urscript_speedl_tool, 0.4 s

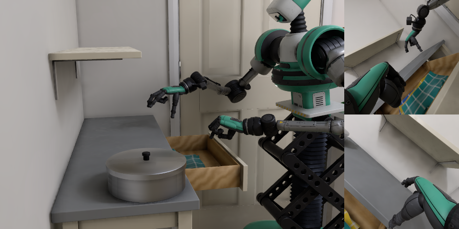R -50 300 1504, -45 87 -19, -80 -49 -35, 96, tips 15 -12 123, 24 106 124, 6 106 125, -10 40 66, -21 39 60. L 147 367 1310, -65 71 27, 65 70 -30, 0, tips 21 -45 80, 18 -48 125, 6 -43 74, -10 -40 66, -22 -39 60. Base. Camera 1211, 0 21 98, 100 2 0

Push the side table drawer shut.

speedl(in_tool([0.000, 0.000, 0.000, 0.00, 0.00, 0.00]), a=5) # right
rq_move(0) # right
set_thumb([0.000, 0.000, 0.000]) # right
set_index([0.000, 0.000, 0.000]) # right
set_middle([0.000, 0.000, 0.000]) # right
set_ring([0.000, 0.000, 0.000]) # right
set_little([0.000, 0.000, 0.000]) # right
speedl(in_tool([0.007, 0.025, -0.024, 0.05, -0.04, -0.04]), a=5) # left
rq_move(255) # left
set_thumb([0.000, 0.000, 0.000]) # left
set_index([0.000, 0.000, 0.000]) # left
set_middle([0.000, 0.000, 0.000]) # left
set_ring([0.000, 0.000, 0.000]) # left
set_little([0.000, 0.000, 0.000]) # left
set_base([0.000, 0.000, 0.000])
